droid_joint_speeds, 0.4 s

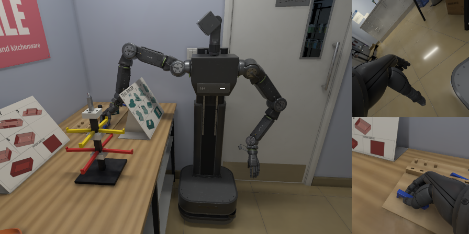R joints 13 115 -91 105 -44 -29 -126, 221 -657 832, 58 12 -80, 4 -99 -12, 7, tips 13 27 104, 18 47 105, 4 47 105, -8 34 55, -18 33 50. L joints -14 46 -67 82 -59 -39 123, 170 268 491, 0 0 -100, -100 0 0, 81, tips 13 10 103, 18 -89 104, 3 -90 105, -11 -90 102, -24 -88 86. Torso joints 693. Base. Camera 1354 -103 1386, -91 -9 -39, -9 100 -2

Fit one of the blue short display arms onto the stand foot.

[0.03, 0.16, 0.02, 0.08, -0.08, 0.09, 0.06, 1.00, 0.000, 0.000, 0.000, 0.000, 0.000, 0.000, 0.000, 0.000, 0.000, 0.000, 0.000, 0.000, 0.000, 0.000, 0.000, 0.00, 0.00, 0.00, 0.00, 0.00, 0.00, 0.00, 0.00, 0.000, 0.000, 0.000, 0.000, 0.000, 0.000, 0.000, 0.000, 0.000, 0.000, 0.000, 0.000, 0.000, 0.000, 0.000, 0.000, 0.000, 0.000, 0.000]
